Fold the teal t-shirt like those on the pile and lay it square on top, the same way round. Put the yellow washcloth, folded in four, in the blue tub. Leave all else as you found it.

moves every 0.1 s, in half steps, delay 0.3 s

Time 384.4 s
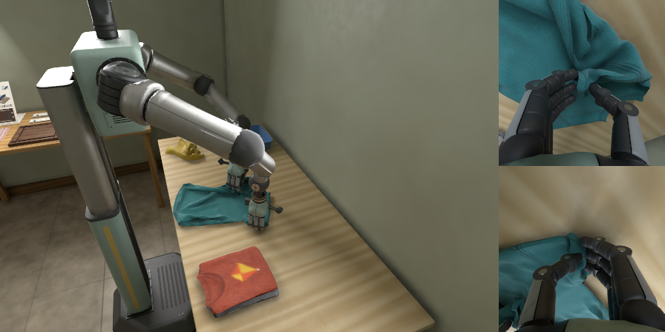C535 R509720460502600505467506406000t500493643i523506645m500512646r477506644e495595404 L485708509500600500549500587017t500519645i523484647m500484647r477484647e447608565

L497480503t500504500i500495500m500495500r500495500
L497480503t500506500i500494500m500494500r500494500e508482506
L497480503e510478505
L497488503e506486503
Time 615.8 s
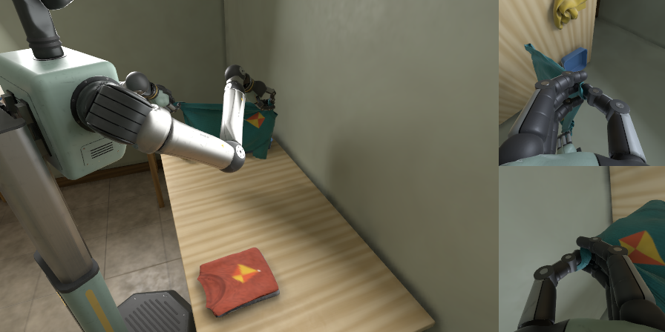C535 R521620542563564545429571498001t500494643i523501644m500512648r477503644e482619433 L419620536530564571483430569000t500507644i523499644m500489648r477497644e330610540

Le499526482
Le499526482
Le499526482
Le501526480
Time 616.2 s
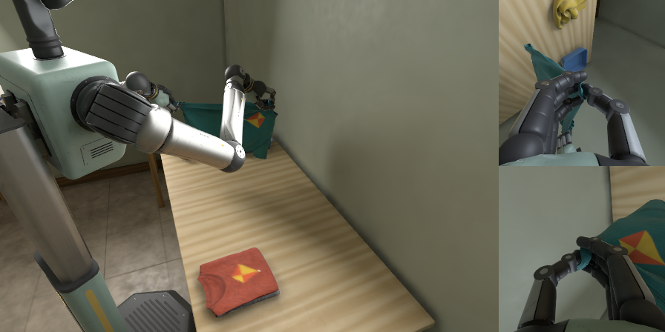C535 R521620542563564545429571498001t500494643i523501644m500512648r477503644e482619433 L419620536530564571483430570000t500507644i523499644m500489648r477497644e329616537

Le502526479
Le502524479
Le502524479
Le504526477
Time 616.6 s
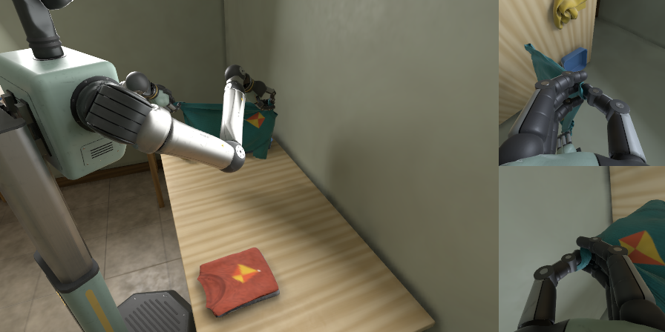C535 R521620542563564545429571498001t500494643i523501644m500512648r477503644e482619433 L419620536530564571483430570000t500507644i523499644m500489648r477497644e329621532

Le505526476
Le505524476
Le505524476
R499498499 Le507524475
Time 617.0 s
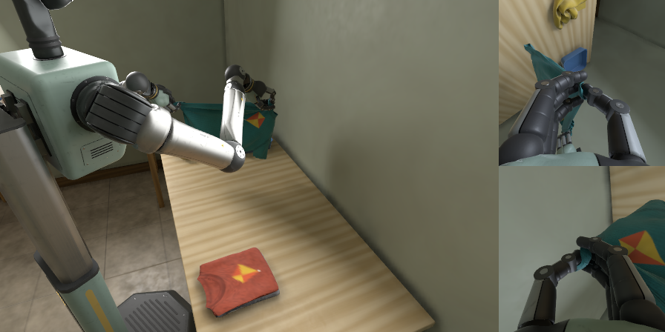C535 R521620542563564545429571498001t500494643i523501644m500512648r477503644e482620433 L419620536530564571483430570000t500507644i523499644m500489648r477497644e330627527

R491500522 L497498500e504520477
R479504557501500501500 L494498503e498514483
R470506577 L493500507e493508490
R469508578503500500500 L491500508
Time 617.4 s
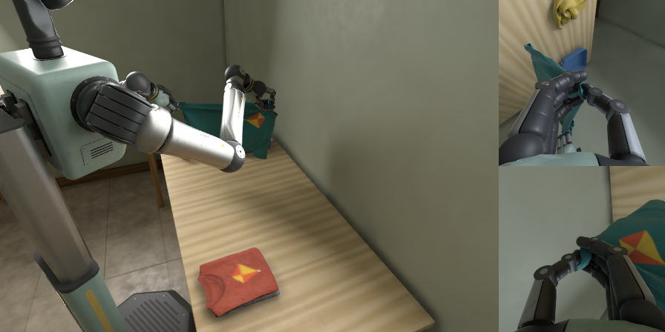C535 R521620544563564545429571498001t500494643i523501644m500512648r477503644e482618435 L419620536530563571483430569000t500507644i523499644m500489648r477497644e331632522

R472508570 L493500507
R476508560503500500500 L494500503
R478508550504498502500 L494500500
R480512546 L496500498
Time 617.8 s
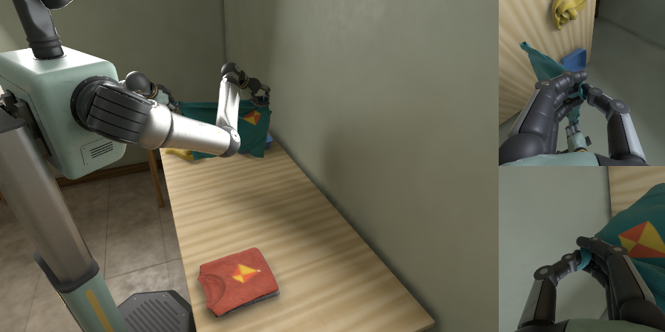C535 R515622561562564545429570499000t500494643i523501644m500512648r477503644e477611447 L417620539530564571483430570000t500507644i523499644m500489648r477497644e329633521

R483514543 L499500499
R484514539503500500500 L497500500
R485514533504500502500 L497502500
R486514529 L497504497
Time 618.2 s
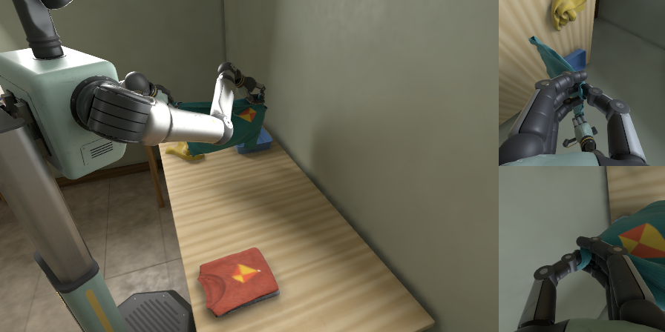C535 R511625572561564546428570499000t500494643i523501644m500512648r477503644e471605456 L417621539530563571483430569000t500507644i523499644m500489648r477498644e327633521

R489514524 L496504496
R491516517504500502500 L497502494
R494516511 L499502496
R497516508 L499504496
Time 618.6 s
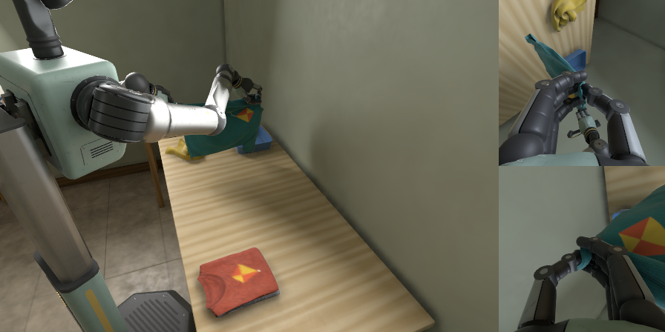C535 R508629580561564547428569500000t500494643i523501644m500512648r477503644e465601462 L416622540530563571483430569000t500507644i523499644m500489648r477498644e326632521

R497518506501500501500 L499506496
R497518503 L499504496
R500520494 L499506493497498497500
R503520486499498501500 L501510486493496495500
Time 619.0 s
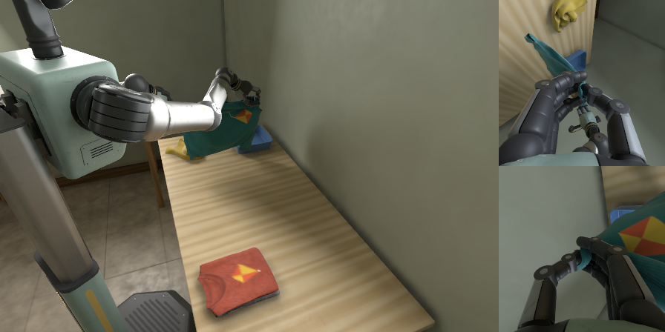C535 R507633583560563548427568502000t500494643i523501644m500512648r477503644e462599464 L416623540530563571483430569000t500507644i523499644m500489648r477498644e324632521

R508522476497498500500 L502516479490494495500
R510522469497500500500 L507520472487494495500
R511528462496500501500 L508524468487494495500
R511528459494500500500 L510526464487494495500i500501500
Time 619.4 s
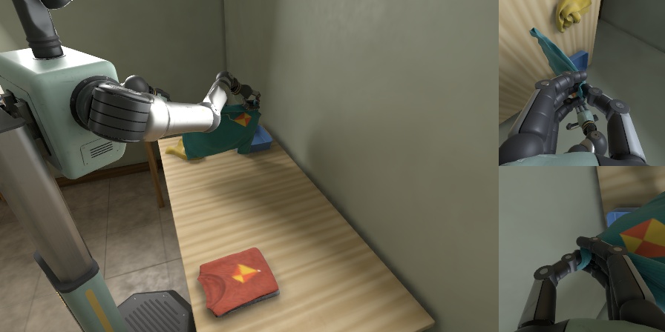C535 R507638581559564548426568500000t500494643i523501644m500512648r477503644e463602462 L416626538530566569479434572000t500506644i523499644m500489648r477498644e324633519

R514528457494500500500 L510528464487494495500
R513528458494498500500 L510528464487494495500
R513530458496498501500e509532475 L510528464487496495500
R514532460494500503500 L510528464487498498500
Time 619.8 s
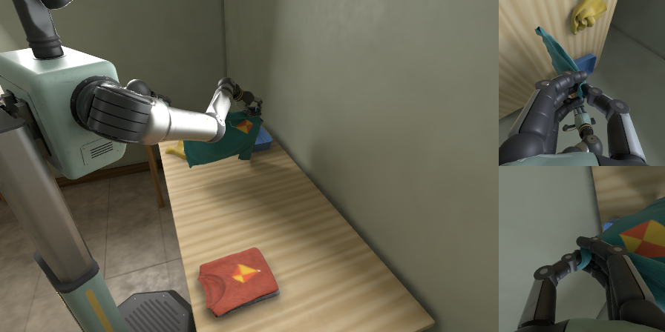C535 R509644573559567546426567497000t500494643i523501644m500512648r477503644e467609456 L418632531529571564473442577000t500506644i523499644m500488648r477498644e327636516

R516532458493500504500 L509528462487498498500
R514532457493498504500 L511528462489498500500
R516536455493498504500 L510532461487498501500
R516534455493498504500 L511532459487498501500
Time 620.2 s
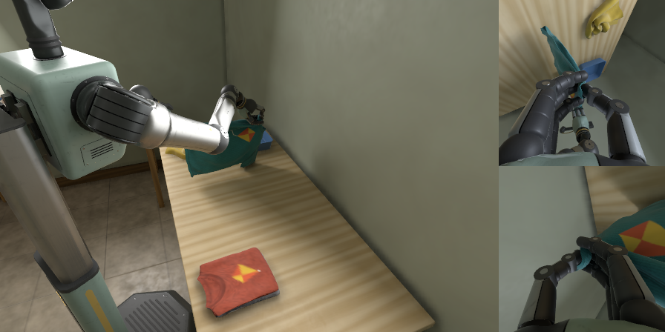C535 R512651565557570543425566494000t500494643i523501644m500512648r477503644e470615450 L420639524529576557470450581000t500506644i523499644m500488648r477498644e328639512

R516534455493500504500 L513532458486498499500
R515536454493500504500 L513532458487498498500
R517536454493498504500 L513534458489498500500
R516536455494498503500t500508496 L511532459487498501500
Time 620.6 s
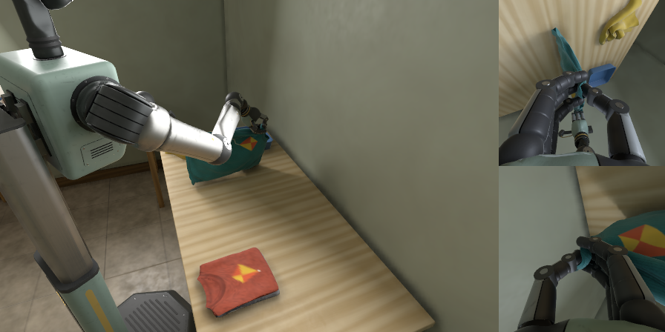C535 R515660556554574540423563489000t500494643i523501644m500512648r477503644e472621443 L423646515528582550469458585000t500506644i523499644m500488648r477498644e330642507

R516536455494498503500 L511532459486498499500
R516536455493498504500 L511532459487498498500
R516536455493498504500 L511534459489500500500
R514534457493500504500 L511532459489500500500
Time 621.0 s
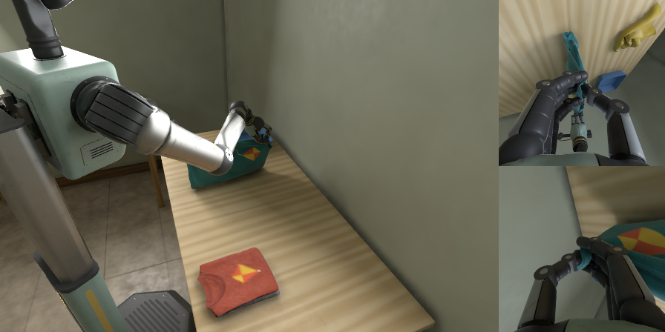C535 R519668546552577537421560485000t500494643i523501644m500512648r477503644e473626435 L426654507528586543467467589000t500506643i523499644m500488648r477498644e332645502

R513532458493500504500 L511534459487498501500
R513534458493500504500 L511534459487498501500
R514534460496500504500 L510532461489500502500
R513536461496498504500 L509532462489500502500
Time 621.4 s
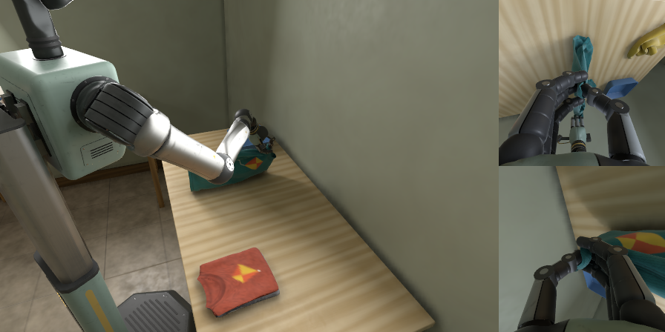C535 R522676537549581533420556481000t500494643i523501644m500512648r477503644e474630429 L429662498527590535467475591000t500506643i523499644m500488648r477498644e333647497

R513534461493498504500 L511534462490500501500
R514536460493500504500e493510487 L511534462490500501500
R514534462494500503500 L510532461487498501500
R511536462494500503500 L510532461487498501500
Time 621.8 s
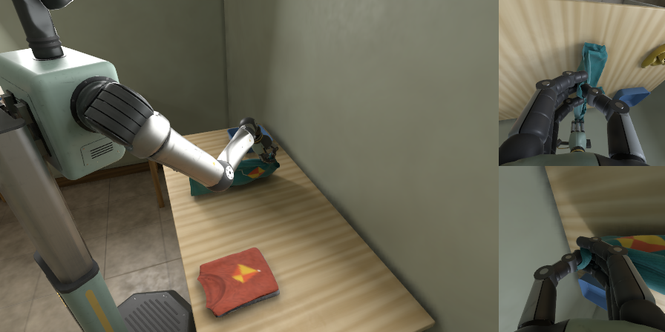C535 R525684529546584529418553478000t500494643i523501644m500512648r477503644e474632424 L431669490526593527467482592000t500506643i523499644m500488648r477498644e335649492

R513532461493500504500 L509532462490500501500
R511532462493498504500 L509534462490500501500
R513530464494498503500 L510532464490500501500
R513530464494500503500 L511530465489500502500t500491496
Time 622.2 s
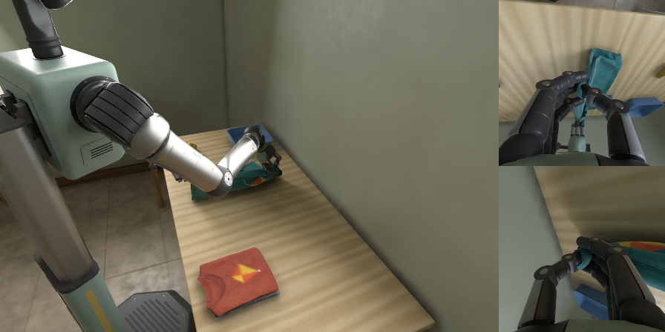C535 R528692520543587525416549475000t500494643i523501644m500512648r477503644e473635421 L434677482524595520466489593000t500506643i523499644m500488648r477498644e336651485

R511528465493500504500 L508530465489500502500
R510524466493500504500 L508530465489498500500
R510522466496500504500 L510530466490498501500r500501500
R511520468497500503500 L510528466491500502500
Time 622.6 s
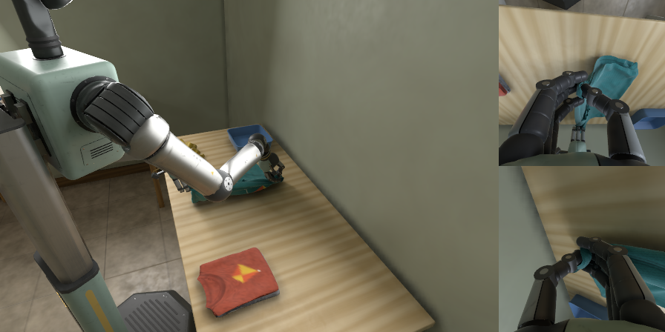C535 R531699513541589521415545472000t500494643i523501644m500512648r477503644e473636418 L437684474522597512466496594000t500505643i523499644m500488648r477498644e337652478

R510520469497500503500 L510528466494502503500
R510520469497500503500 L510528466494502503500
R510520469497500503500 L510526469493500501500
R508518471497500503500 L508526468491500502500
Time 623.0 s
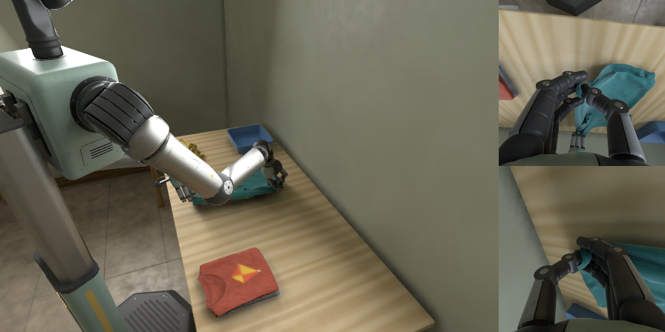C535 R534704506538591519414542471000t500495643i523501644m500512648r477503644e473636415 L439691467521598506466502594000t500505643i523499644m500488648r477499644e339653472

R507516472497500503500 L507526469493500504500
R510516472496500501500 L510526469494500503500
R510516472496500501500 L508524471494500503500
R508514473497500503500e497504497 L508524471493500501500
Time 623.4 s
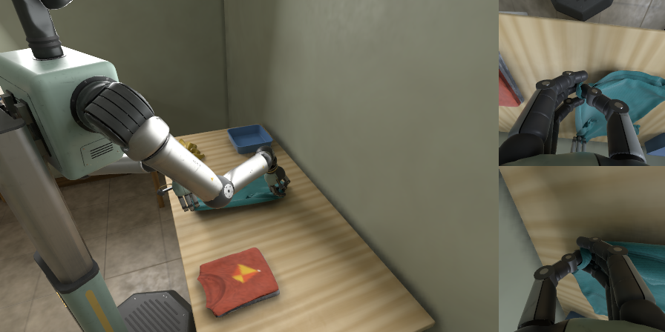C535 R536709499536592516413539470000t500495643i523501644m500512648r477503644e474637412 L442697460518598500466506594000t500505643i523499644m500488648r477499644e342653467

R507512475497500503500 L507524472493500501500
R507512475497500503500 L507524472493500504500
R507510475497500503500 L508522473493500504500r500501500
R507510475497500503500 L510522472493500501500
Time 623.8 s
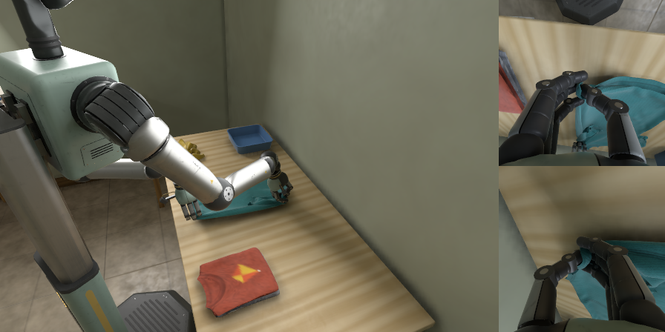C535 R538713494534593514412537469000t500495643i523501644m500512648r477503644e473638410 L444703454517599496466510593000t500505643i523499644m500487648r477499644e344653462

R503506483 L505516482496502501500
R500500494499500501500 L500504492
hold
hold
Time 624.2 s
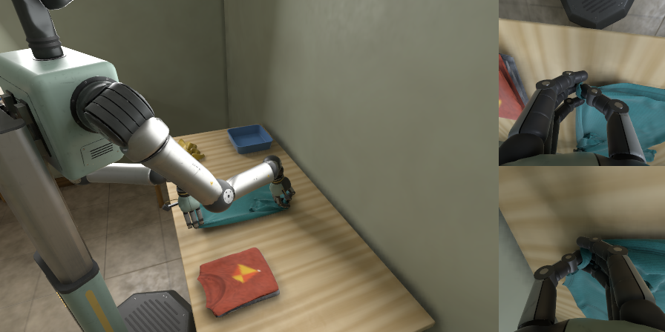C535 R540715489532594512412535468000t500495643i523501644m500512648r477503644e474638409 L446708448514599491466513593000t500505643i523499644m500487648r477499644e347652458

hold
hold
hold
hold
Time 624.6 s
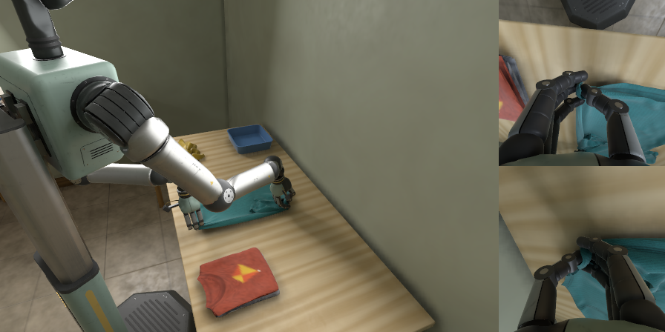C535 R540715489532594512412534468000t500495643i523501644m500512648r477503644e474637409 L446708448514599491466513593000t500505643i523499644m500487648r477499644e348652458

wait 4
L499498501
Le505500506
hold
Le512500508
Le517498509
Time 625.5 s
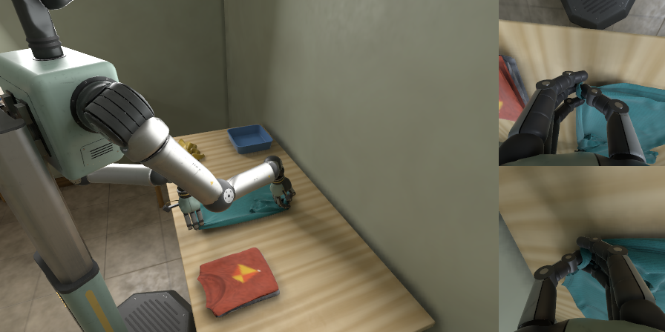C535 R540715489532594512412534468000t500495643i523501644m500512648r477503644e474637409 L446708448514599491466513593000t500505643i523499644m500487648r477499644e348652458

Le518498511
Le522496512
L497500500499500499500e530496518
Le541494527
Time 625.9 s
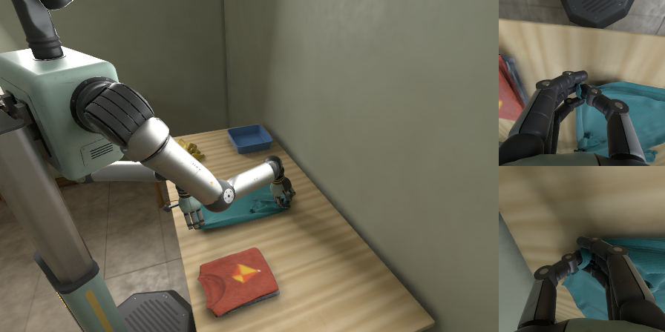C535 R540715489532594512412534468000t500495643i523501644m500512648r477503644e474638409 L446708448514599491466513593000t500505643i523499644m500487648r477499644e349652460

L497498503e539492527
L499498501e533494521
Le532494522
L499498499500500500500e533492530
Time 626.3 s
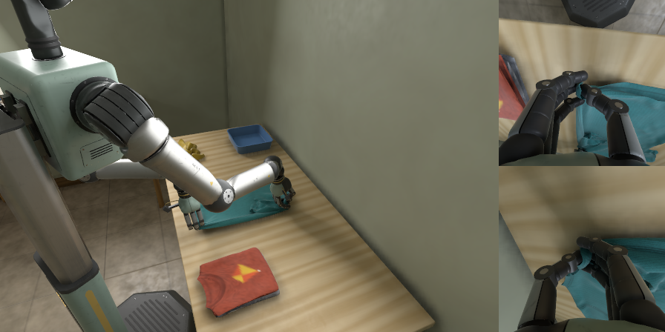C535 R540715489532594512412534468000t500495643i523501644m500512648r477503644e474637409 L446708448515598491466514593000t500505643i523499644m500487648r477499644e355651464

Le534490540
Le534486548
L499500501e533482556
Le534478564
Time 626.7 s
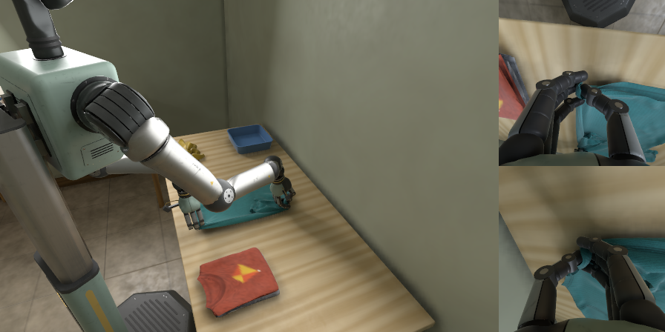C535 R540715489532594512412534468000t500495643i523501644m500512648r477503644e474638409 L446708448515598491466514593000t500505643i523499644m500487648r477499644e361649471

L500498500e536474568
Le537470569
Le537466569
Le537462564
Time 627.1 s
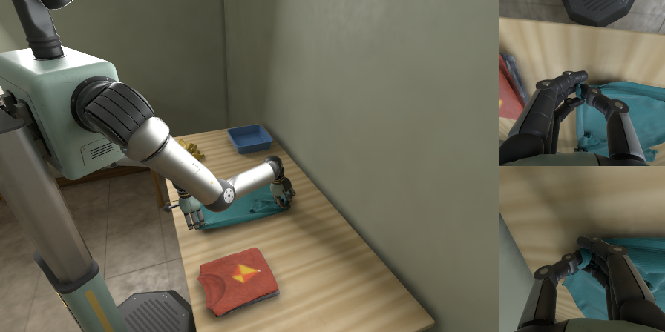C535 R540715489532594512412534468000t500495643i523501644m500512648r477503644e474637409 L446708448515599491466514593000t500505643i523499644m500487648r477500644e368645484

L496508496e539460562
L499518499499500501500e526474534
L499518493496500504500e513492505
L500512494
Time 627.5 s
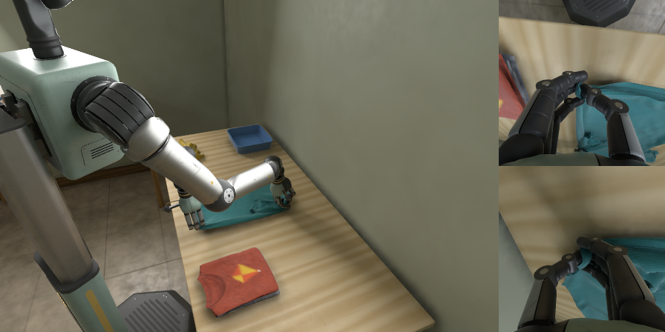C535 R540715489532594512412534468000t500495643i523501644m500512648r477503644e474637409 L447708448514599491466513593000t500505643i523499644m500487648r477500644e375638496

L497510503493502501500
L492506512489502500500
L491502522486500497500
L489502524486500497500
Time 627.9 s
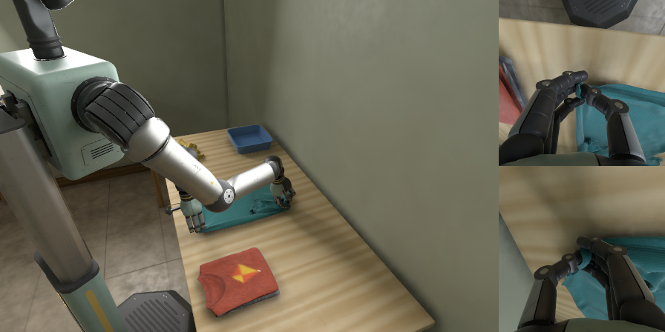C535 R540715489532594512412534468000t500495643i523501644m500512648r477503644e474638409 L447712447512599489466515593000t500505643i523499644m500487648r477500644e376637497

L489504524486500497500
L488504522485500495500
L489506521483500497500
L491506519483502497500
